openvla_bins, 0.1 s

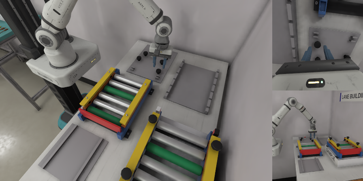R 127 -140 846, 2 63 77, -96 -20 19, 41. Base. Camera 1501, -3 -63 -78

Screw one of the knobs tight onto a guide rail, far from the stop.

128 132 133 128 128 128 95 128 128 128
